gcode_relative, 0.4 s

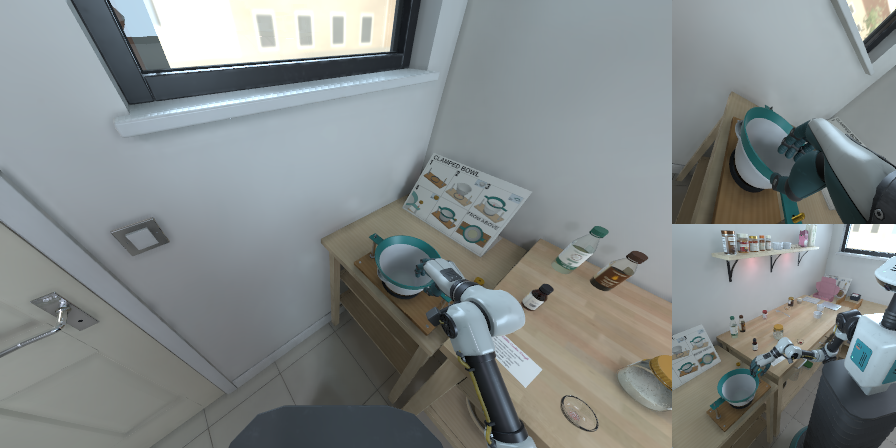R 445 -251 175, 38 4 -92, 89 24 38, 30, tips 15 24 124, 21 69 125, 4 69 125, -12 70 122, -27 72 109. Base. Head 0 41. Camera 76 -4 719, 75 0 -66, 0 -100 0

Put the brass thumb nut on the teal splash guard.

G91 G1 X-1.5 Y-0.2 Z23.5 A0.0 B0.0 C0.0 S30.0
